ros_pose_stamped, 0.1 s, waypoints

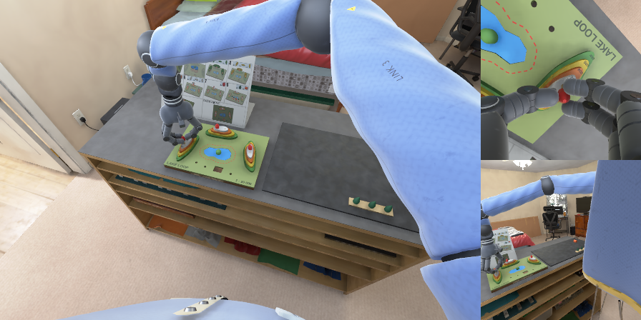R 690 348 77, 0 0 -100, -52 85 0, 4, tips 0 -14 158, 15 12 160, -15 12 160. Base. Camera 132 15 716, 61 12 -78, 20 -98 0
pose: {position: {x: 0.6897, y: 0.3479, z: 0.0773}, orientation: {x: 0.272, y: -0.962, z: 0.000, w: 0.002}}
gripper: {position: 0.0037}
thumb: {thumb_x: 0.0000, thumb_y: -0.0142, thumb_z: 0.1581}
index: {index_x: 0.0152, index_y: 0.0120, index_z: 0.1601}
middle: {middle_x: -0.0152, middle_y: 0.0120, middle_z: 0.1601}
base: {forward: 0.0000, left: 0.0000, turn_left: 0.000}

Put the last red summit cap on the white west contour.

pose: {position: {x: 0.6898, y: 0.3494, z: 0.0778}, orientation: {x: 0.273, y: -0.962, z: 0.001, w: 0.002}}
gripper: {position: 0.0001}
thumb: {thumb_x: 0.0000, thumb_y: -0.0124, thumb_z: 0.1572}
index: {index_x: 0.0152, index_y: 0.0109, index_z: 0.1594}
middle: {middle_x: -0.0152, middle_y: 0.0104, middle_z: 0.1593}
base: {forward: 0.0000, left: 0.0005, turn_left: 0.000}
